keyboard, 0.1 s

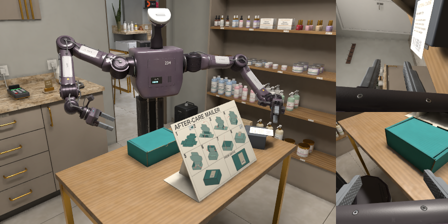R -290 530 1227, 87 47 12, 14 0 -99, 110. L 564 516 1274, -35 11 -93, 4 99 10, 40. Base. Camera 1454, 0 36 93, 100 0 0

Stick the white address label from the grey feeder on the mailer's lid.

L> a1 f19 w2
